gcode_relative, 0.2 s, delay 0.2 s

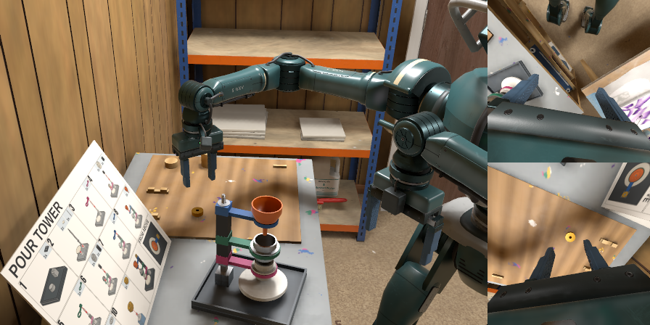R 460 -482 125, 0 1 -100, 99 -11 0, 56. L 352 6 198, 0 0 -100, 0 100 0, 110. Base. Camera 1010 422 754, -53 -70 -49, -80 60 1

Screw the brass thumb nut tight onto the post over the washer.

T1 G91 G1 X-0.1 Y-1.2 Z-18.5 A0.0 B0.1 C0.3 S55.8
